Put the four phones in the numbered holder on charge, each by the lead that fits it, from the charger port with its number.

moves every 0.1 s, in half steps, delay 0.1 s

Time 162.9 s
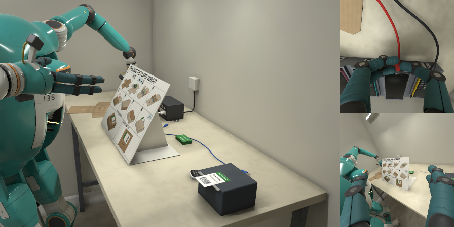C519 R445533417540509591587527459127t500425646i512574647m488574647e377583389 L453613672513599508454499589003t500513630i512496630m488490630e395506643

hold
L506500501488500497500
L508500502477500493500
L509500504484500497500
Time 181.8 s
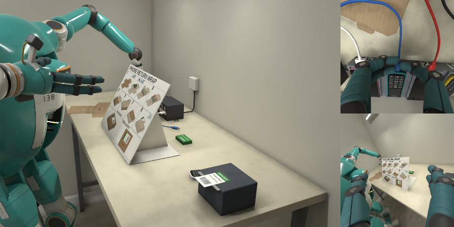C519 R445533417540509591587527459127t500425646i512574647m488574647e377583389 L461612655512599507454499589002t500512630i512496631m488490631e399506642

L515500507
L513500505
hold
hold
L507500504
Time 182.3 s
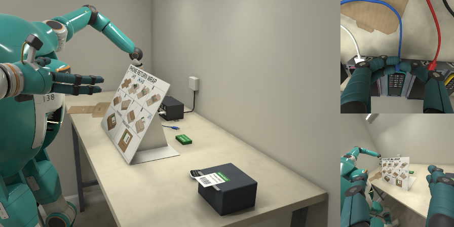C519 R445533417540509591587527459127t500425646i512574647m488574647e377583389 L462612655512599507454499589002t500512630i512496631m488490631e399507642

L502500502
L500500500
L498500500
L498500500t500495496i500502497m500504497
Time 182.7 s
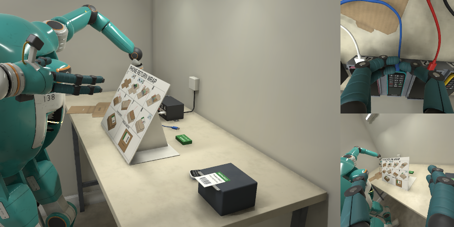C519 R445533418540509591587527459127t500425646i512574647m488574647e377583389 L462612655512599507454500589002t500512630i512496631m488490631e399506642

Lt500500498i500495499m500499499
Lt500503499i500491499m500496499
Lt500504500i500491500m500495500
Lm500496500
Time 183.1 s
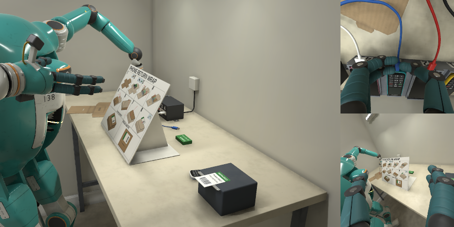C519 R445533418540509591587527459127t500425646i512574647m488574647e377583389 L462612655513599507454500589005t500513629i512492630m488489630e398506642

Lt500501500
Li500499500
L500498500
L500486500
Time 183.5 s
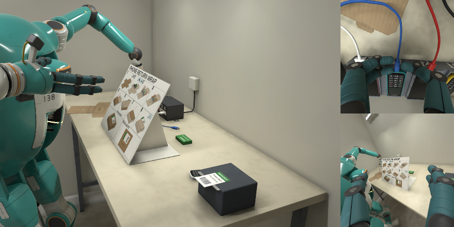C519 R445533418540509591587527459127t500425646i512574647m488574647e377583389 L462612655512599507454500589013t500515629i512486631m488485630e398506642

L498472500t500504500i500496500m500496500
L489462494t500506500i500494500m500495500
L485456486500502498500i500495500
L495456466501508494500
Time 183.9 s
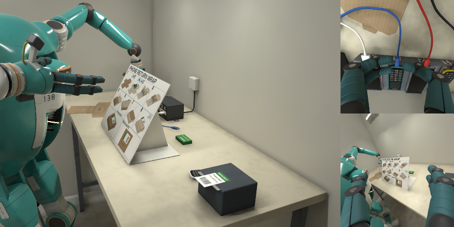C519 R445533418540509591587527459127t500425646i512574647m488574647e377583389 L460605654513599507454500589021t500520629i512482631m488482630e395504642

L517458442502516490500
L540466421505522485500
L557472406506526481500
L563478399505530485500
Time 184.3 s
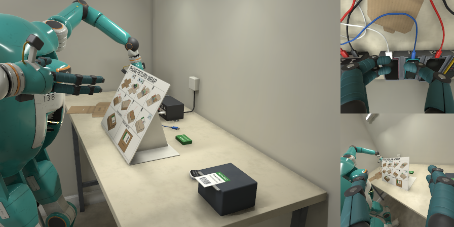C519 R445533418540509591587527459127t500425646i512574647m488574647e377583389 L466597640523597508466500594024t500521629i512480631m488480630e389501642

L561482397503532488500
L560490392502534492500
L559498390500534498500
Re500502500 L557504389501536504500e589520478
